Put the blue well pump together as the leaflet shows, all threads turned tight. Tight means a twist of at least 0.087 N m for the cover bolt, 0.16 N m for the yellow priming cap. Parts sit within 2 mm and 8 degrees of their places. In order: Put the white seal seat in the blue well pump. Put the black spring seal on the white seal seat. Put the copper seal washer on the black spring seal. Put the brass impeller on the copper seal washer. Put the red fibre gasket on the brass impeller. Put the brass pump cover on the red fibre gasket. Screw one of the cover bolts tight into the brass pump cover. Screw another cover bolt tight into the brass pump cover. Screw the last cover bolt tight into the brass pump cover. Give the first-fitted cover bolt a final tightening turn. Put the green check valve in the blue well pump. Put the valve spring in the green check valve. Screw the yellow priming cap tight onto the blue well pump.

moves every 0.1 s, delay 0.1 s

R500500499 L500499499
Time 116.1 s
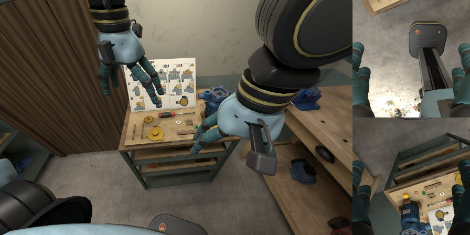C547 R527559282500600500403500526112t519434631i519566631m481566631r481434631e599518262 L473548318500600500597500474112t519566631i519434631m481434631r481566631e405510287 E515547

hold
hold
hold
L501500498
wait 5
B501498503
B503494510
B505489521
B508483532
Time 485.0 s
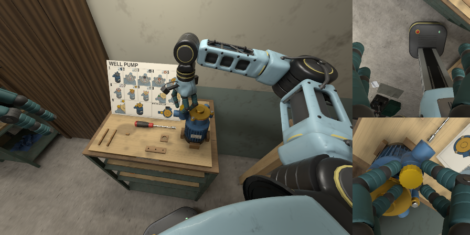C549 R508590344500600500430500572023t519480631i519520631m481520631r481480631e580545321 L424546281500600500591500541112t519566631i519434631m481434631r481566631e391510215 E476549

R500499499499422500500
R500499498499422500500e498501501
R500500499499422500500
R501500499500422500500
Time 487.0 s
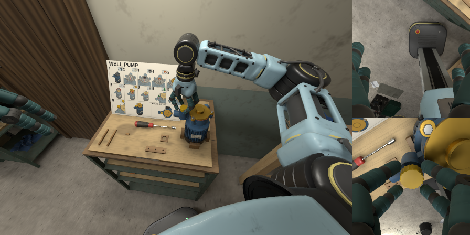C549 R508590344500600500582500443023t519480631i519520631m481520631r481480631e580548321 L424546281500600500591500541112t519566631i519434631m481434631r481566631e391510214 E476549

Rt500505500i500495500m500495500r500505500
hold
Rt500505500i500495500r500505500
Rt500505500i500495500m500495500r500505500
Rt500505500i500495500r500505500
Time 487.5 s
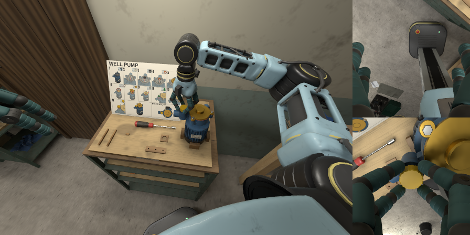C549 R508590344500600500582500443013t519486631i519515631m481515631r481485631e580548321 L424546281500600500591500541112t519566631i519434631m481434631r481566631e391510214 E476549

Rt500501500i500495500m500495500r500505500
Rt500502499i500498499m500498499r500502499
Rt500507497i500492496m500491496r500508496
Rt500512495i500485493m500485493r500515493
Rt500510496i500487494m500487494r500513494
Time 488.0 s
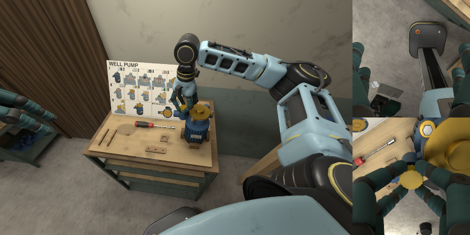C549 R508591344500600500582500443006t519489631i519511630m481512630r481489631e580548321 L424546281500600500591500541112t519566631i519434631m481434631r481566631e391510214 E476549

hold
hold
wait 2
R500499499500504500500
R500499499500523500500e499495500
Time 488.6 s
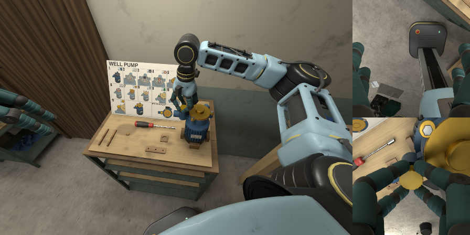C549 R508591344500600500582500443004t519491630i519511630m481511630r481489630e580548321 L424546281500600500591500541112t519566631i519434631m481434631r481566631e391510214 E476549

R500499499500546499500
R500498499500564499500
R500498499500573500500i500488495m500488495r500512495
R500498499501577500500t499508497i500486494m500486494r500514494
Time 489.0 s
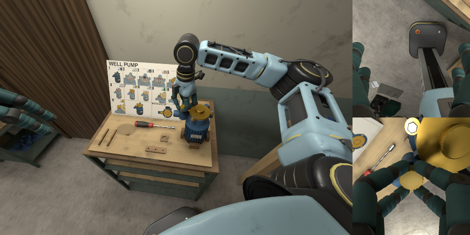C549 R508590344500600500547499412003t519491630i519510630m481511630r481490630e580547321 L424546281500600500591500541112t519566631i519434631m481434631r481566631e391510214 E476549

R501498499501578500500t499509496i500484493m500484493r500516493e499496500
R500498499500579500500t499510495i500483492m500484492r500516492
R500498499500579500500
R500498499500579500500
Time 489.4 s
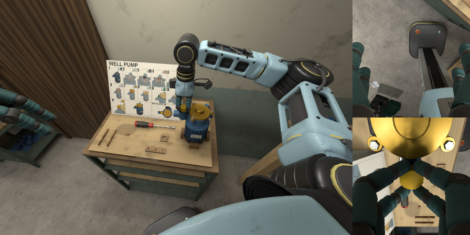C549 R508591344500600500466500406002t519492630i519510630m481510630r481491630e580547321 L424546281500600500591500541112t519566631i519434631m481434631r481566631e391510214 E476549

R500498499500579500500e499497500
R500498499500579500500
R500498499500579500500
R500498499500579500500
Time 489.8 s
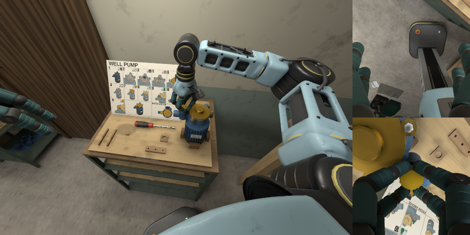C549 R508590344500600500407500463002t519492630i519510630m481510630r481491630e580546321 L424546281500600500591500541112t519566631i519434631m481434631r481566631e391510214 E476549

R500498499500579500500e499496500
R500498499500579500500
R500498499501578500500
R500498499501578500500
